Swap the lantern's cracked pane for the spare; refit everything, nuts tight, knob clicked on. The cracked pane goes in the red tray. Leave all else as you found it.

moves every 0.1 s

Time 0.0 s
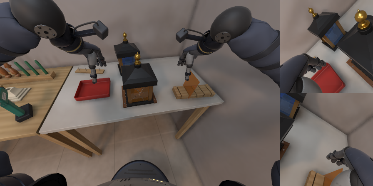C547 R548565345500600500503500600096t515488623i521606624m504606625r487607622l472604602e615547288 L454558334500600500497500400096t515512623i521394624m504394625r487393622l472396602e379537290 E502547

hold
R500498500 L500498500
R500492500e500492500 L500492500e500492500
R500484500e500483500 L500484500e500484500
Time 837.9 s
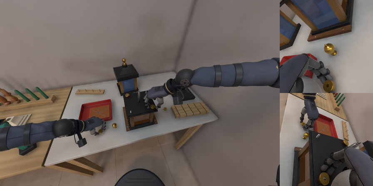C545 R514604328500600500403500524030t515524624i524569625m506569625r490540565l478539559e606531293 L436645312499600500437499423020t515472624i524438625m506437625r490459559l478460554e360559256 E500545

R500500500500464500500 Lt500496499r500500502
R499500500500459500500 Lt500494498i499504499m500503499
R499501500500453500500e478519522 Lt501490498i499505499m500505498r499499499l500499499
R500501500500449500500 Li499506499r499500497l500499498
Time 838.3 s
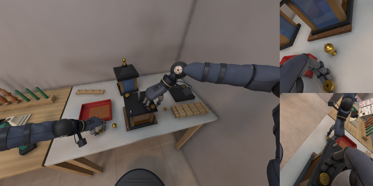C545 R514604328500600500406500465030t515524624i524569625m506569625r490540565l478539559e602542300 L436645312499600500437499422019t515471624i524438625m507437625r490458561l479460555e360559256 E500545

R499500500500447500500 Lt501489497r500500497
R499500500500447499500e458507525 Lt501490497r500499497l500499498
R500500500501447499500 Lt501493498i499504499m500503499l500499498
R500500500501447499500e456500519 Lt501495499m500502499r500499499
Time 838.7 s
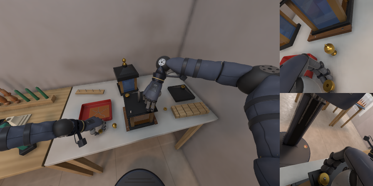C545 R514604328499600500457500410030t515524624i524569625m506569625r490540566l478539559e586547310 L436645312499600500437499423019t515471624i524438626m507437625r490458557l478459552e361559256 E500545

R500501500500447499500 Lt501495499i499503499r500500501l501500501
R500501501501447499500t500504500i500496500m500496500e460496512 Lt501495499r500501502l501501502
R500501501501446499500e461479507 Lr500501502
R500500501501456498500t500504500i500496500e468469502 Lt501494499
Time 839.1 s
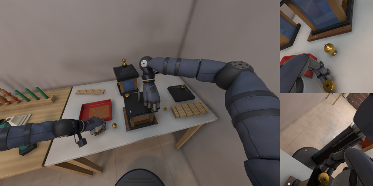C545 R514604328499600499533500406025t515527624i524567625m506566625r490540566l478539559e570544315 L436645312499600499437499423019t515472624i524438625m507437625r490458559l479459553e360559256 E500545

R500499500501477498500i500499500m501500500 Lt501493498i500504499m500503499
Rt502519494i499491497m500492497r500500499l501500499 Lr500500499
R502500501t505537483i497481493m499483492r500500497l501500497 Lr500499499l500500499
Rt507547473i496476490m499478489 Lt500492498
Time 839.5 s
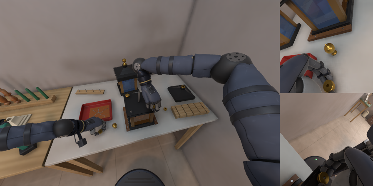C545 R514604328500600500552500414017t514531623i524564625m506562623r490540564l479539558e565539315 L436645312499600500437499422019t515472624i524438625m507437625r490458559l479459553e361559256 E500545

R501500500501510500500t507543476m499482491r500500497 Lt501490498i499505499m499504499r500499498l500499498
R502500499501530500500t507542477i497478491r500500497l500500498e516500497
R503500501500547500500t507538481i499481493m496484493l500500498
R502500500500553500500t506532486i500484495m499489496r500500497l500501498e534501492 Lt501492498m500503499
